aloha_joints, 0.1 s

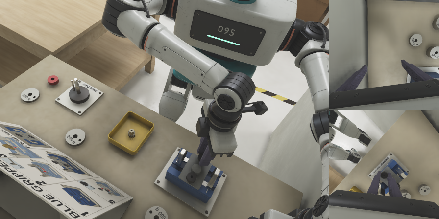R joints 110 1 -101 76 -68 86 137, 452 55 95, 0 0 -100, 91 42 0, 25. L joints 85 15 -46 42 53 -113 17, 626 241 99, 0 0 -100, 0 -100 0, 128. Torso joints 240. Camera 811 6 702, -60 -13 -79, -34 93 10
[1.484, 0.267, -0.805, 0.737, 0.924, -1.973, 0.300, 1.00, 1.927, 0.010, -1.756, 1.318, -1.184, 1.493, 2.393, 0.20, 0.240]

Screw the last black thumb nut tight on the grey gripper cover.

[1.484, 0.267, -0.805, 0.737, 0.924, -1.973, 0.300, 1.00, 1.928, 0.010, -1.757, 1.319, -1.183, 1.492, 2.400, 0.30, 0.240]
